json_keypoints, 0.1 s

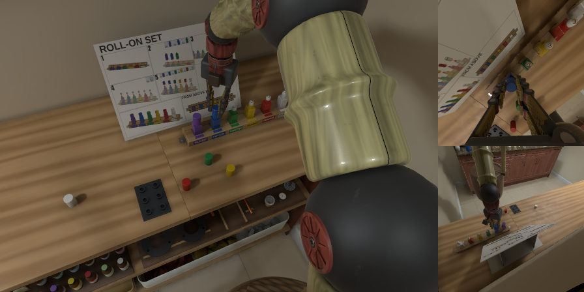R 606 346 115, -1 0 -100, -2 -100 0, 23. Base. Camera 11 172 796, 55 14 -82, 33 -94 6
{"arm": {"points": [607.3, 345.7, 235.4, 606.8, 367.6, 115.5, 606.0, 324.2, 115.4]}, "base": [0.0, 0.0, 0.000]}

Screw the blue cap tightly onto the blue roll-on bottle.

{"arm": {"points": [606.5, 345.4, 227.4, 606.3, 363.1, 107.5, 605.6, 328.7, 107.3]}, "base": [0.1, 0.0, 0.000]}
